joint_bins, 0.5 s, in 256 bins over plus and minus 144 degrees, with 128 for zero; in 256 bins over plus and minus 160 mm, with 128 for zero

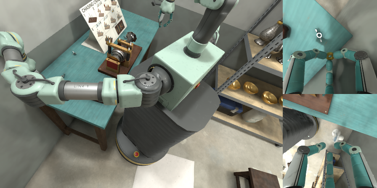R joints 133 65 -117 119 -107 113 -89, 383 -341 1031, 0 0 -100, 21 -98 0, 27, tips 0 -22 147, 18 11 147, -18 10 147. L joints 82 52 -83 64 -129 103 71, 581 468 852, 6 3 -100, -3 100 3, 18, tips 0 18 132, 15 -9 132, -13 -9 132. Torso joints 308. Base. Camera -83 478 1522, 27 -50 -83, -71 -68 18

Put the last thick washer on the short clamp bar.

128 128 128 128 128 128 128 48 128 128 128 128 128 128 128 128 128 132 128 127 147 128 133 130 6 128 129 128 128 128 128 127 128 128 128 128 128 128
